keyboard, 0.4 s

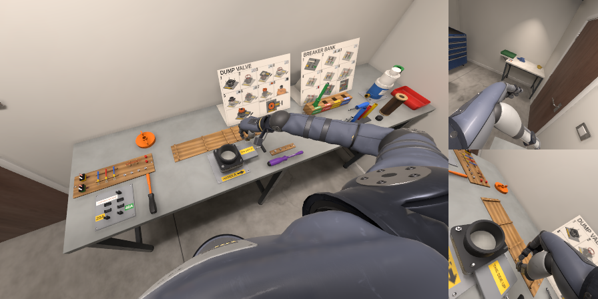R 93 622 464, -4 100 9, -79 -8 61, 0, tips 15 36 124, 16 55 126, 7 45 63, -10 42 56, -22 41 51. L -506 152 99, -65 54 53, 63 0 78, 96, tips 15 12 123, 21 -106 124, 4 -106 125, -13 -107 122, -28 -104 102. Base. Head -22 57. Camera 1616, 0 84 54, 100 0 0

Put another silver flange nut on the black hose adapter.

R> a40 f12 s4 k3 q12
